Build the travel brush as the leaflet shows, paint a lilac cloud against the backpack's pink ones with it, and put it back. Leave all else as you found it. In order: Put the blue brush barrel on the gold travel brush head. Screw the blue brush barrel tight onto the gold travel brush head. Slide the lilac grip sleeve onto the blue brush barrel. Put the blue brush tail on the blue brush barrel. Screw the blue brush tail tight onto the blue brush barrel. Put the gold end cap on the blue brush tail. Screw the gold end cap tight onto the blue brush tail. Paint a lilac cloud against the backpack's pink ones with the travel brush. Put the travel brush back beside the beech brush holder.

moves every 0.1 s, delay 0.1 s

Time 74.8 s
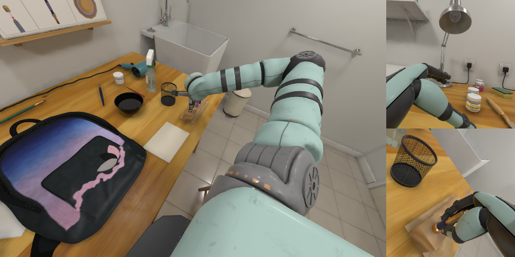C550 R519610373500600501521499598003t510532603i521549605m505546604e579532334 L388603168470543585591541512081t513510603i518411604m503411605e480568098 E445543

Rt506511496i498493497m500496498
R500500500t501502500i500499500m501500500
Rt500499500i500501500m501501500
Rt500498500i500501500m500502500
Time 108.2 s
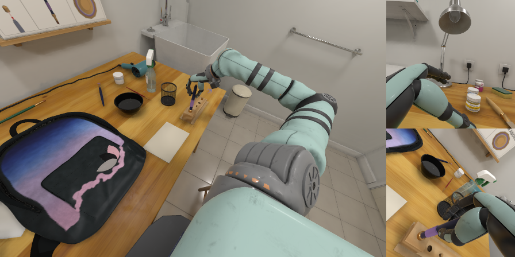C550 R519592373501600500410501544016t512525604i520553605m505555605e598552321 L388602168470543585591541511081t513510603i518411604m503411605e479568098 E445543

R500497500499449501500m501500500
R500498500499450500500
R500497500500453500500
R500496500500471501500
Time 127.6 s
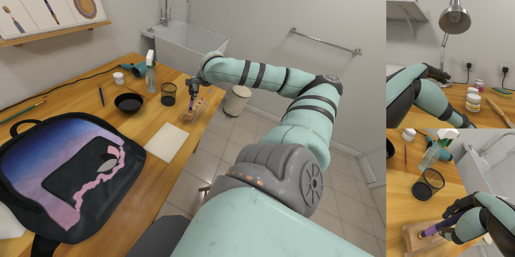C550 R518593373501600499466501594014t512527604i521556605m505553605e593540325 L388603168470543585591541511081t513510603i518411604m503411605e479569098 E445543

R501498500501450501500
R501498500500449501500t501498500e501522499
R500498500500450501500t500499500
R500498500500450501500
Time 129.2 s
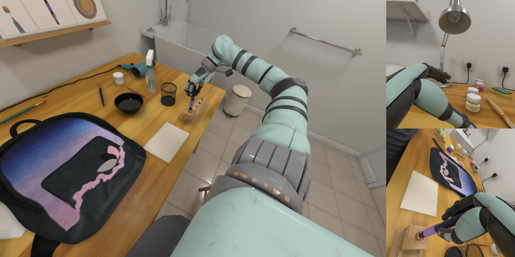C550 R518592373499600500416500446011t513527604i520550606m505551606e583550333 L388603168470543585591541511081t513510603i518411604m503411605e479569098 E445543

Rt500503499i499497499m500498499
Rt501511496i498494497m500496497
Rt502516494i498492497m500494496
hold
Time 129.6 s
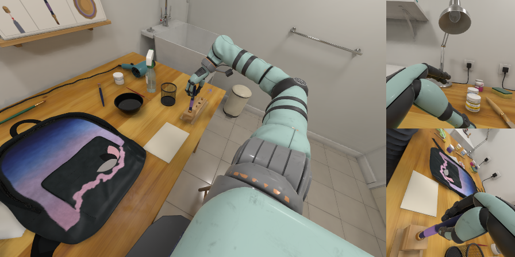C550 R518592373500600500416500446008t512528604i520548605m505549605e583550333 L388603168470543585591541511081t513510603i518411604m503411605e479569098 E445543

Ri499492497
Rt502515494i498492497m499493497
R500499499
R500501499t502516494i498492497
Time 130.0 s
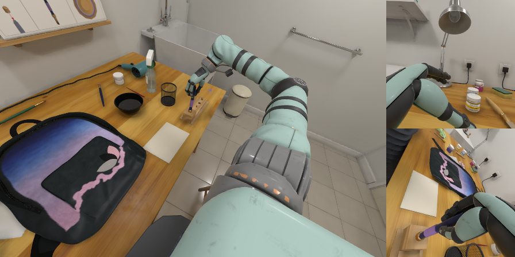C550 R518592373500600500416500446006t513530604i520548605m505549604e583550333 L388603168470543585591541511081t513510603i518411604m503411605e479569098 E445543

R501501499500511499500
R501501499500532499500t502517493i498491496m500492496
R501501499500546500500t503519492i498490496m500491496
R502501499500550501500t504520492i498489496
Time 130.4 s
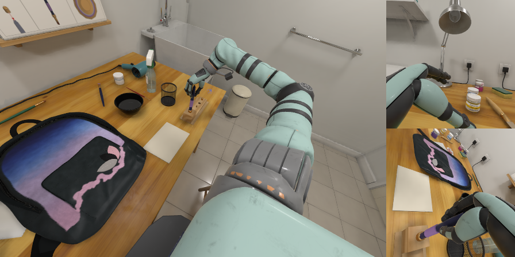C550 R518593373501600500403501475005t512530603i520548605m505549604e587551331 L388603168470543585591541511081t513510603i518411604m503411605e480569098 E445543

R501501500500550501500
R501501500500550500500e519491482
R500501499500550500500
R500502499501551500500
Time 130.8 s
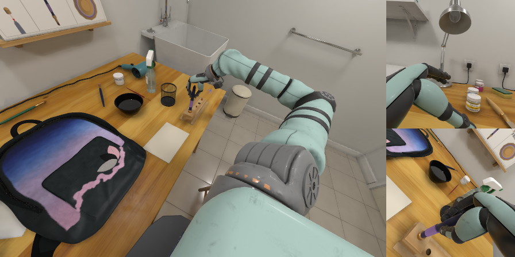C550 R518593374501600499413501549005t512531604i521547605m505549605e597551322 L388603168470543585591541512081t513510603i518411604m503411605e479569098 E445543

R500502499501551500500t504518493i497491496
R500502500500550501500
R500502500500550500500t504516493i497492496m500492496
R500502500500551500500e468478522
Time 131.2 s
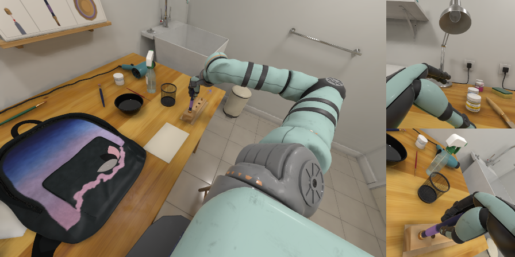C550 R518593374500600499471501596005t511531603i520547605m505549605e595542324 L388603168470543585591541512081t513510603i518411604m503411605e479569099 E445543

R500501500501539500500t504517493
R500501500501518499500t505519492i498490496m499490495
R501501500500505499500i498489496
hold
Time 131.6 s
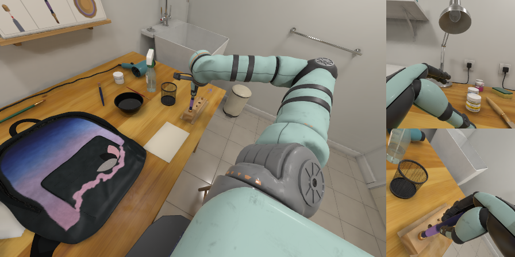C550 R518592373500600500515500599005t512531603i520548605m505549605e586533329 L388602168470543585591541511081t513510603i518411604m503411605e480568098 E445543

hold
hold
Rt502510497i498494498m500495498
R501500500t499500500i499500500m500500501
R501499499t500499500i500501500m500501500
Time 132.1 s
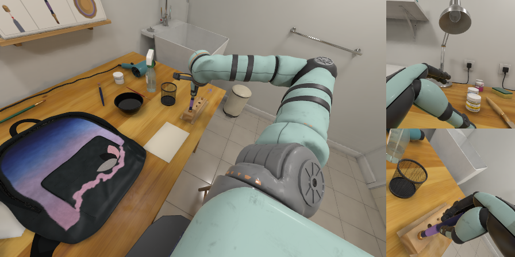C550 R518593373500600500516500599005t512531603i521548605m504549605e585533330 L388602168470543585591541511081t513510603i518411604m503411605e480568098 E445543

R501499499500497500500t500499500i500502500m500502500
R501499500500479500500t501498500i500502500m500503500
R501498500500460500500t501498500i500503500m500503500
R502498499500452501500t500497500i500503500m500504500
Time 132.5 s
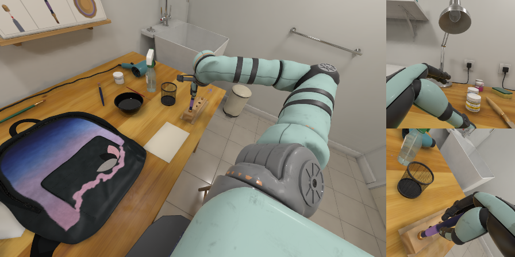C550 R518592373501600500494500600010t512528604i521551605m504552605e589536328 L388602168470543585591541511081t513510603i518411604m503411605e480568098 E445543

R502498499500450501500t500498500i500503500m500502500
R501498500500449500500t500498500i500503500
R500498500500449501500t501498501m501501500
R500497500500450501500t501498501
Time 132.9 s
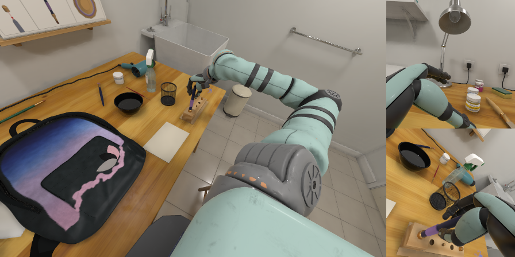C550 R518592373501600500433501574015t512526603i521554605m504554605e598548321 L388602168470543585591541511081t513510603i518411604m503411605e479568098 E445543

R500497500500450501500t501498501e490516511
R500498500499450501500
R500498500499450501500i499500500
R500498499500449500500
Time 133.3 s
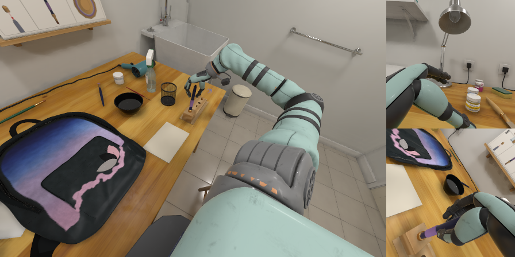C550 R518592373500600500400500498019t513524605i521555605m505555605e594554325 L388602168470543585591541511081t513510603i518411604m503411605e479568098 E445543

R500497499500453500500
R500496500500471501500
hold
hold
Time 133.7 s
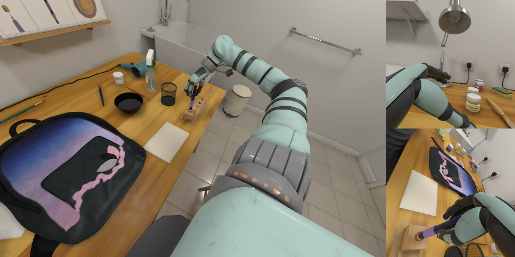C550 R518592373499600500416499446019t513523605i520555605m505555605e584551333 L388602168470543585591541511081t513510603i518411604m503411605e480568098 E445543

hold
hold
hold
Rt500506500i500495500m500496500
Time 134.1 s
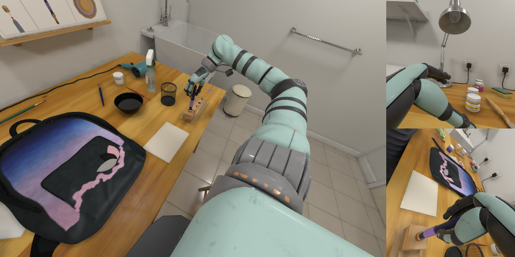C550 R518592373499600500416500446019t513523605i520555605m505555605e583551333 L388602168470543585591541511081t513510603i518411604m503411605e479568098 E445543

hold
Ri500495500m500496500
Rt500504500i500495500m500496500
Rt500501500i500499500m500499500
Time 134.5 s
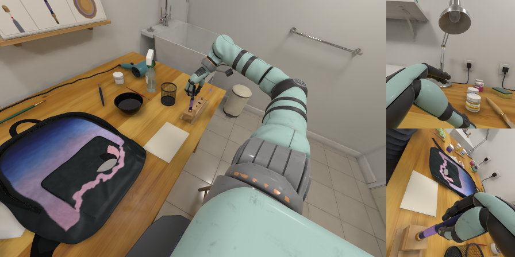C550 R518592373499600500416500446010t513528605i520551605m505551605e583551333 L388602168470543585591541511081t513510603i518411604m503411605e479568098 E445543

Rt501509497i499496499m500497499
Rt502517493i499494497m500494497
Rt502519492i499492496m499493496
Ri499491496m499492496
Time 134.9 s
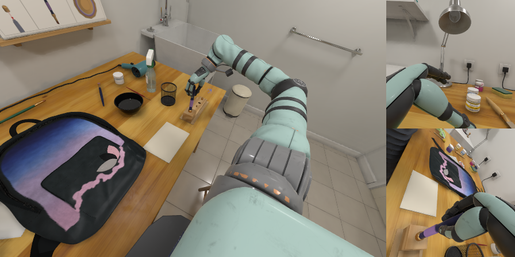C550 R518592373499600500416500446007t513530604i520550606m506550605e583551333 L388602168470543585591541511081t513510603i518411604m503411605e480568098 E445543

Rt502520492i498489496m499490496
R501499499m500489495
R501501499t502520491i497489496
R500501499500511499500t502521491
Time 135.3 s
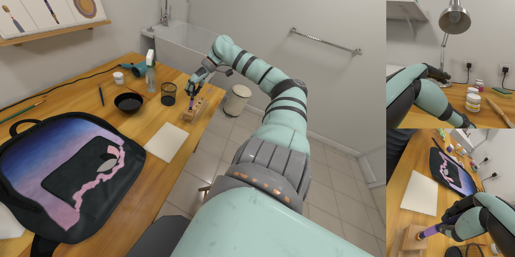C550 R518592373499600500416500446005t513532604i520549605m505550605e583551333 L388602168470543585591541511081t513510603i518411604m503411605e480568098 E445543

R500502499500531499500
R502502499500545500500t502520491
R503502499500550500500
R501502500500551500500
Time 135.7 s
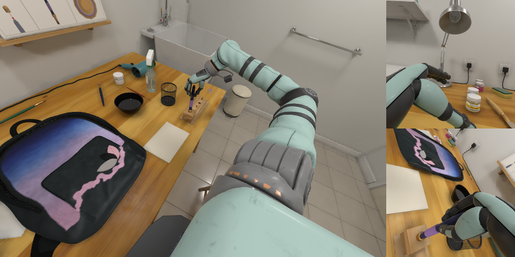C550 R518592373500600500401500484005t513532604i520548605m505550605e591553328 L388603168470543585591541511081t513510603i518411604m503411605e480568098 E445543

R501502500500550500500
R501502500500550500500
R500502499501550500500e505483495
R500502499501550500500
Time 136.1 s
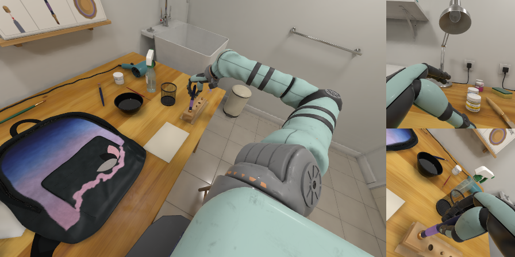C550 R518593373501600499424501565005t513531604i520548605m505550605e598548321 L388603168470543585591541512081t513510603i518411604m503411605e479569098 E445543

R500502500501550501500
R500502501501551500500
R500502500500551500500
R500502500500539500500e472481518
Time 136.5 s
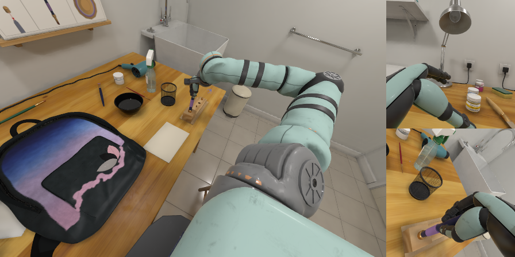C550 R518593373500600500481500598005t512532604i519547605m506551605e593539325 L388603168470543585591541512081t513510603i518411604m503411605e479569098 E445543

R501502500501519499500
hold
hold
hold
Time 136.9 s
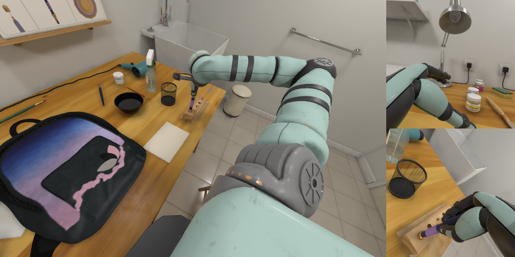C550 R518593373500600501516499599005t512532604i519547605m506551605e586534330 L388602168470543585591541511081t513510603i518411604m503411605e480568098 E445543

R501501500499500500500t501510496i499496498m499494497
Rt500499500i500499500m500499500
R501500500i500501500m500501500
R501499500500496500500t500499500i500502500m501502500
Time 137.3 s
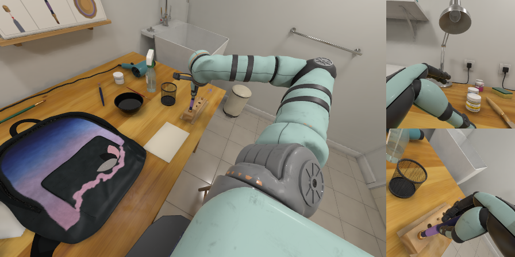C550 R518593373500600500516500599007t512530604i520548605m505551605e585534330 L388602168470543585591541511081t513510603i518411604m503411605e480568098 E445543

R501499500500479500500t500499500i500503500m500503500
R501498499500460500500t500498500i500503500m500503500
R502498499500451501500t500497500i500504500m500504500
R502498499500450501500t500497500m500502500
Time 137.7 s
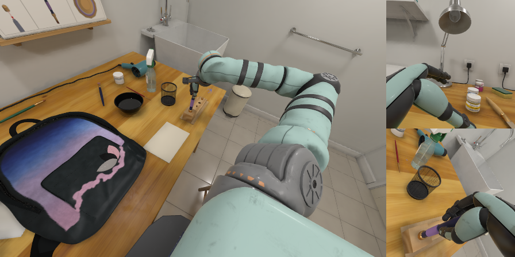C550 R518592373501600500485500599011t512529604i520551605m505554605e593540326 L388602168470543585591541511081t513510603i518411604m503411605e480568098 E445543

R501498500500450500500t501496500m500500501
R500497501500449500500i500502500m500499500
R500497500500449501500m500499500
R500498500500450501500i500501501
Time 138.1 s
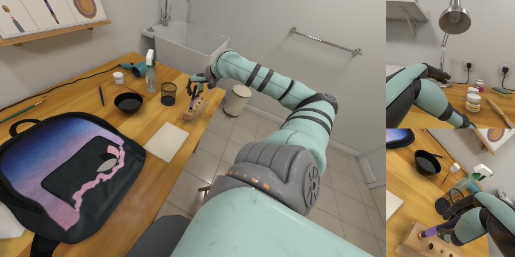C550 R519592373501600500415501553018t513524604i520554605m505555605e598551321 L388602168470543585591541511081t513510603i518411604m503411605e479568098 E445543

R500498500500450501500
R500497500499449501500e475503522
R500498499499449501500
R500497500500453501500
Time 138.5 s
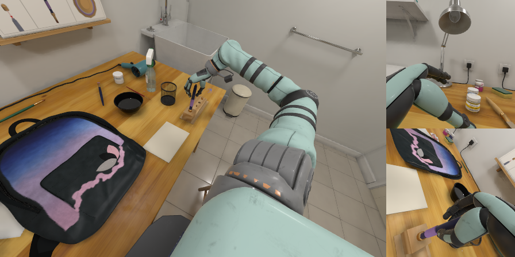C550 R519592373500600500402500478018t513524604i520555606m505555605e592553327 L388602168470543585591541511081t513510603i518411604m503411605e480568098 E445543

R500496500500472500500
R501497499500491500500
hold
hold
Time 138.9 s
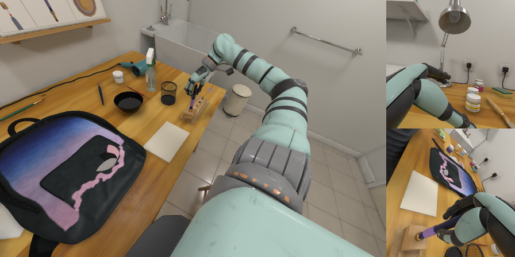C550 R519591373499600500416499446018t513524604i520555606m505555605e584550333 L388601168470543585591541511081t513510603i518411604m503411605e480567097 E445543

hold
hold
Rt500504500i500494499m500495500
hold
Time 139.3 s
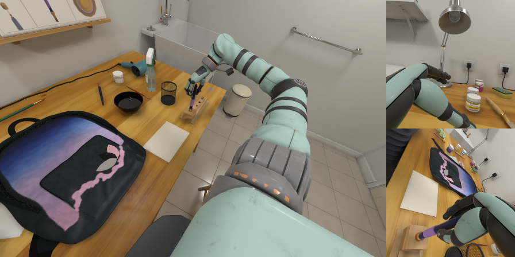C550 R519591373500600500416499446018t513524604i520555606m505555605e584550333 L388601168470543585591541511081t513510603i518411604m503411605e480568097 E445543

Ri500495500m500495500
Rt500503500i500496500m500495500
Rt500499500i500501500m500499500
Rt501508497i499497498m500497498
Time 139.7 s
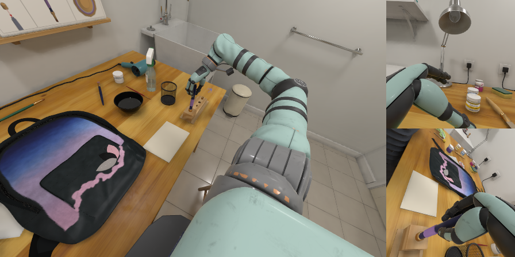C550 R519591373499600500416499446010t513527604i520549605m506549605e584550333 L388601168470543585591541511081t513510603i518411604m503411605e480568098 E445543

Rt502517494i499494497m499493496
Rt502523491i498490496m499490495
Rt502520492
Ri498489496
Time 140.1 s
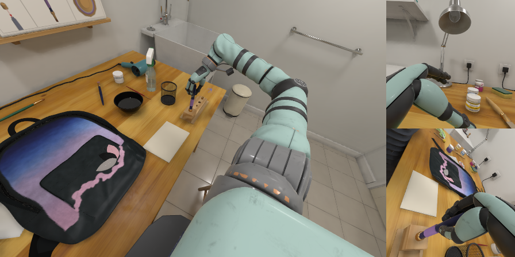C550 R519591373500600500416499446006t513530603i520549604m505549604e584550333 L388601168470543585591541511081t513510603i518411604m503411605e480568097 E445543

R500499499m500489495
R500501499
R501501499500511499500t501519492
R501502499500531499500
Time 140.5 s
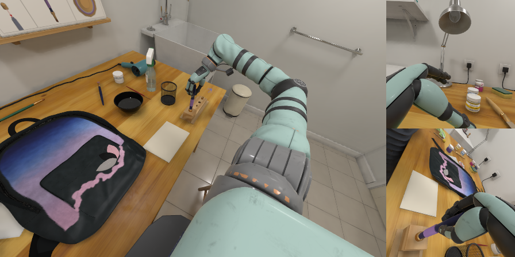C550 R519591373500600500414500448006t514530604i520548605m506549605e584550333 L388601168470543585591541511081t513510603i518411604m503411605e480568098 E445543

R501502499500545500500
R502502499500550500500
R502502500500551500500
R501502500501551500500
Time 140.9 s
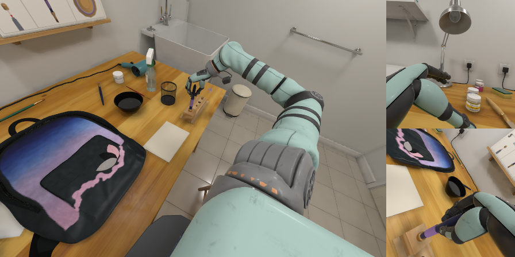C550 R519592373501600500400501503006t512530604i520547604m506549605e594553325 L388602168470543585591541511081t513510603i518411604m503411605e480568098 E445543

R500502500501551500500
R500502499500550501500t504520492i498491497
R500502499500550501500
R500502500500550500500
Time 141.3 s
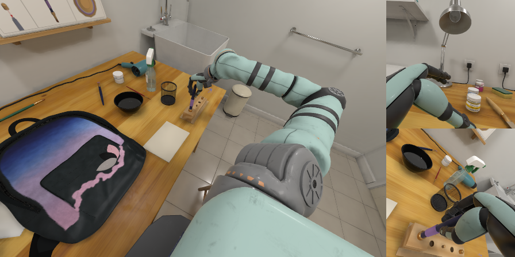C550 R519592373500600499438501578006t511530603i520547605m506549605e599546321 L388602168470543585591541511081t513510603i518411604m503411605e480568098 E445543

R500502500500550500500
R500503500501551500500
R500502500501539500500
R500502500501518499500
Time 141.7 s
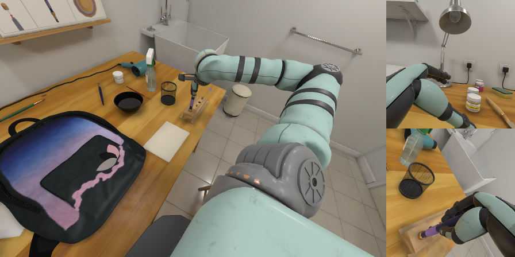C550 R519592373499600500507500600006t511530603i520547605m506549605e590535327 L388602168470543585591541512081t513510603i518411604m503411605e480568098 E445543

R501502500500505499500t505519492i499492496
hold
hold
Rt503510497i499496499m499494498
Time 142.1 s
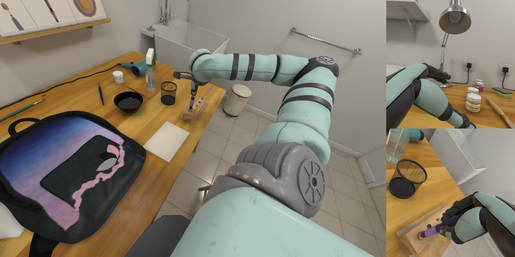C550 R519592373500600501516499599006t512530603i520547604m507549605e586532330 L388602168470543585591541511081t513510603i518411604m503411605e480568098 E445543

R500501499t499500500i499500500m500499500
R501500499t499499500i499501500m500501500
R501499500499497500500t499498500i499501500m500502500
R501499500499479500500t500498500i500502500m500503500
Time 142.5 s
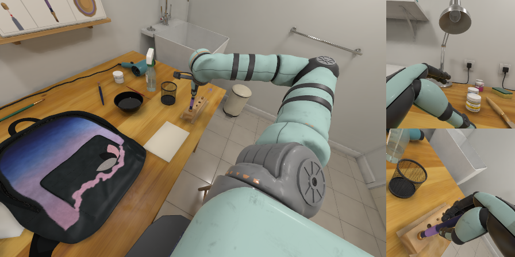C550 R519592373500600500515500599009t511528604i520548605m506550605e586532329 L388602168470543585591541511081t513510603i518411604m503411605e480568098 E445543

R501499499500460501500t500498500i500503500m500503500
R502498499500452501500t500497500i500504500m500504500
R501498499500450500500i500504500
R500498500500449501500t501498500
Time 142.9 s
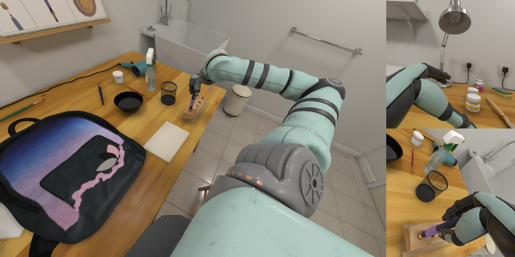C550 R519592373501600499458501591015t511525604i520552605m506554605e596541323 L388601168470543585591541511081t513510603i518411604m503411605e480568098 E445543

R500498500500449501500i500502501m499501500
R501498500500450501500m499500500
R501498500500450501500t501499501
R500498500500449501500i500501500
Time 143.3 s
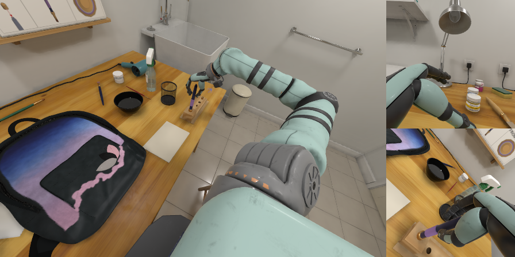C550 R519591373501600500410501544018t512524604i520554605m506555605e598550321 L388601168470543585591541511081t513510603i518411604m503411605e480568098 E445543

R500498500499449501500
R499497499499450501500
R500497499500454501500
R501497500500471500500e480495515
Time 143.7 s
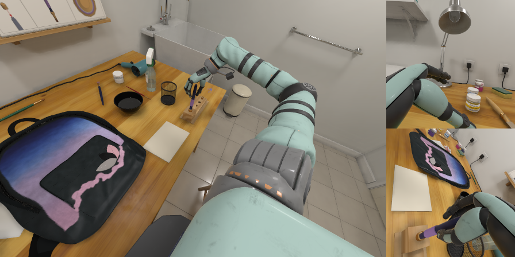C550 R519592373500600500408500461020t512523605i520555605m505555605e589550329 L388601168470543585591541511081t513510603i518411604m503411605e480568097 E445543

hold
R501497499500499500500
hold
Rt500504500i500497500m500497500
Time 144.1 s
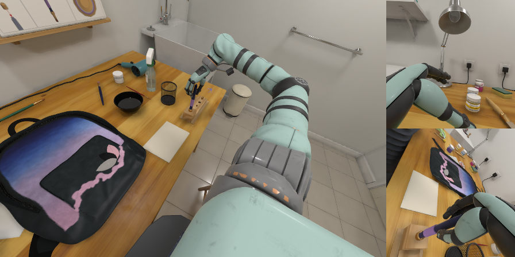C550 R519591373500600500416500446020t512523605i520555605m505555605e584549333 L388601168470543585591541511081t513510603i518411604m503411605e480568097 E445543

R500499499t500506500i500495500m500495500
R500499498t500506500i500495500m500495500
Rt500506500i500494500m500495500
Rt500504499i500498499m500498499
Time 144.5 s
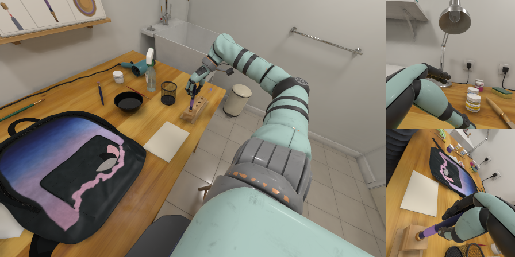C550 R519591373500600500416500446011t512528605i520551606m505551605e584549333 L388601168470543585591541511081t513510603i518411604m503411605e480568097 E445543

Rt501512496i499494498m500495498
Rt503520491i498491496m499492495
hold
Rt502519492i498489496m499491496
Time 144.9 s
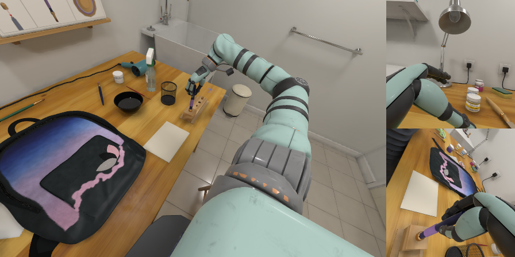C550 R519591373500600500416500446006t512531604i520550605m505549605e584549333 L388601168470543585591541511081t513510603i518411604m503411605e480568097 E445543

R500500499t502520491i497487495m500490496
R500501499500503500500t503521491i497486495
R501501499500521499500
R501501499500540499500t503521491i498487495
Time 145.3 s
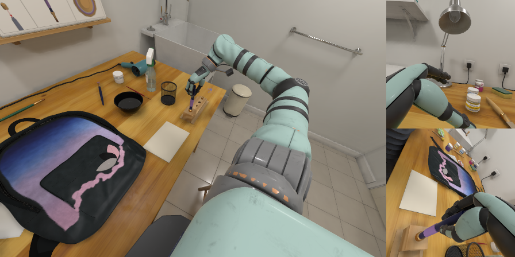C550 R519591373500600500415500448005t512532604i520550605m505548604e584550333 L388601168470543585591541511081t513510603i518411604m503411605e480568098 E445543

R502501499500548500500t503520491i498488495m499492496
R502502500500550501500t502519493i497489496m499493497
R501502500501551500500t503517493i497490496
R501501499501551500500m500494497
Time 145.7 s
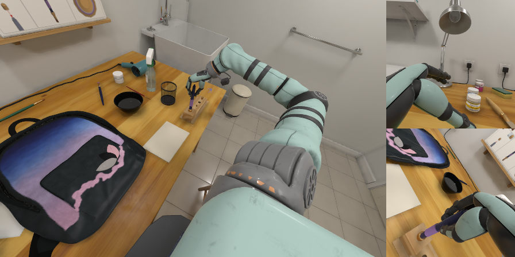C550 R519592373501600500403501522004t511532604i521549605m504547604e595552324 L388602168470543585591541511081t513510603i518411604m503411605e480568098 E445543

R500501499500550501500t504515494
R500502500500550501500
R500502500500550500500m501495498
R500501500501550500500t505515494
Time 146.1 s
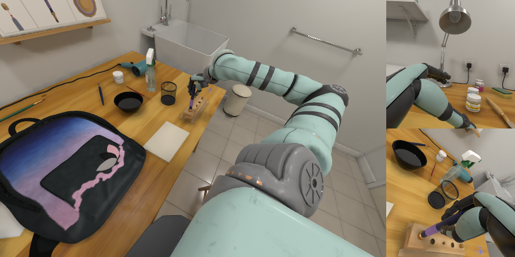C550 R519592373500600499438501578003t511532604i521550605m504547604e599544321 L388602168470543585591541511081t513510603i518411604m503411605e480568098 E445543

R499502500501551500500
R499502500500547500500
R500501500500529499500
R501501500501510499500
